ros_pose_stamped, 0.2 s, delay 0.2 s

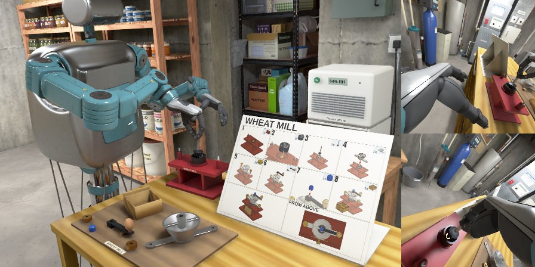R 451 -23 179, 13 -1 -99, 99 5 12, 0, tips 16 47 122, 24 51 124, 5 52 124. L 388 215 167, 4 -82 -57, -99 -12 9, 96, tips 15 12 123, 21 -106 124, 4 -106 125. Base. Camera 1002 -1079 550, -43 85 -29, 90 43 -7
right_pose: {position: {x: 0.4510, y: -0.0228, z: 0.1794}, orientation: {x: 0.687, y: 0.724, z: 0.041, w: 0.048}}
right_gripper: {position: 0.0000}
right_thumb: {thumb_x: 0.0164, thumb_y: 0.0469, thumb_z: 0.1216}
right_index: {index_x: 0.0240, index_y: 0.0510, index_z: 0.1244}
right_middle: {middle_x: 0.0054, middle_y: 0.0519, middle_z: 0.1239}
left_pose: {position: {x: 0.3877, y: 0.2153, z: 0.1671}, orientation: {x: 0.675, y: -0.572, z: 0.319, w: 0.339}}
left_gripper: {position: 0.0960}
left_thumb: {thumb_x: 0.0151, thumb_y: 0.0119, thumb_z: 0.1231}
left_index: {index_x: 0.0212, index_y: -0.1056, index_z: 0.1243}
left_middle: {middle_x: 0.0041, middle_y: -0.1062, middle_z: 0.1253}
base: {forward: 0.0000, left: 0.0000, turn_left: 0.000}

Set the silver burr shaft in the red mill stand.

right_pose: {position: {x: 0.4503, y: -0.0235, z: 0.1658}, orientation: {x: 0.687, y: 0.724, z: 0.037, w: 0.050}}
right_thumb: {thumb_x: 0.0166, thumb_y: 0.0541, thumb_z: 0.1182}
right_index: {index_x: 0.0223, index_y: 0.0459, index_z: 0.1223}
right_middle: {middle_x: 0.0054, middle_y: 0.0469, middle_z: 0.1215}
left_pose: {position: {x: 0.3880, y: 0.2153, z: 0.1669}, orientation: {x: 0.676, y: -0.572, z: 0.319, w: 0.339}}
